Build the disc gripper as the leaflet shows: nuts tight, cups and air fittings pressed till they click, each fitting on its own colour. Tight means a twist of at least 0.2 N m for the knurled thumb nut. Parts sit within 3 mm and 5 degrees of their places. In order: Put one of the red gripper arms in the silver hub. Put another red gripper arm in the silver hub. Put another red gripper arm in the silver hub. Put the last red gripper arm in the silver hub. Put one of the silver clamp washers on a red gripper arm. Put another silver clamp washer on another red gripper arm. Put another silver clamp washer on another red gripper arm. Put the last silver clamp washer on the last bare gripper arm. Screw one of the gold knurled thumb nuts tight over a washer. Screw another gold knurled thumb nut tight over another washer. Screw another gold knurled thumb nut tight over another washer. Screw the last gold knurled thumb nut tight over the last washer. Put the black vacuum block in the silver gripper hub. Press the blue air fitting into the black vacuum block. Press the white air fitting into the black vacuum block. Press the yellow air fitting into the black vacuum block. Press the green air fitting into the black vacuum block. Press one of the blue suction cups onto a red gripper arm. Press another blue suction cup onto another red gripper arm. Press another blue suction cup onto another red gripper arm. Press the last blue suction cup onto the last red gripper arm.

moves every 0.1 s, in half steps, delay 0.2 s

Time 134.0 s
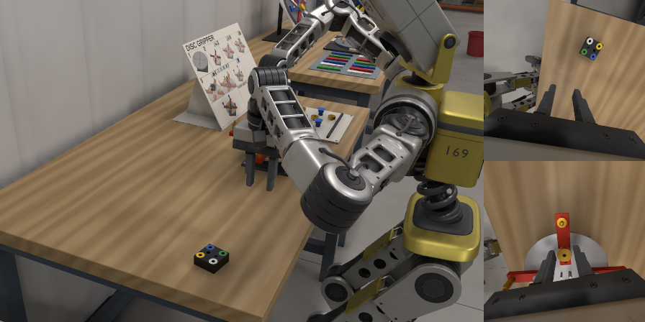C527 R523643562500600500401500513034e567560612 L516624473500600500406500535033e542591409

R500500500500390500500e496520512
R500500500500390500500
R500500500500388500500
R500502500500388500500
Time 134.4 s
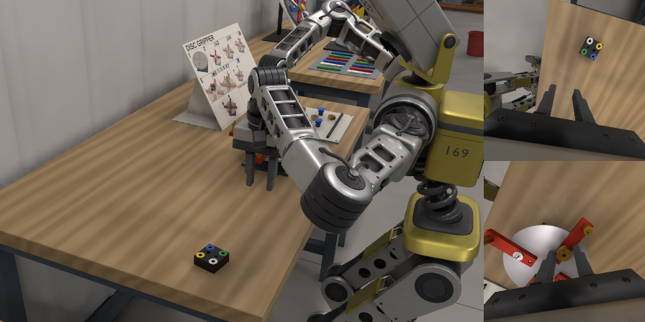C527 R523643562500600500419500441034e566565615 L516624473500600500406500535033e542591409

R500500500500388500500
R500500500500388500500e497516505
R499500502499388502500
R500500500499388502500
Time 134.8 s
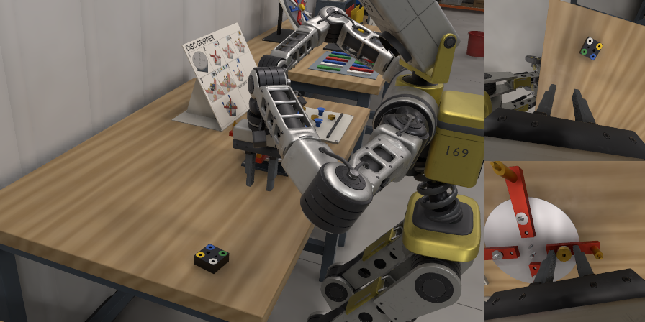C527 R523643562501600500490500400034e565570617 L516624473500600500406500535033e542591409

R500500500500388500500
R500500500500388500500
R500500500500390500500e498512504
R500502500500390500500
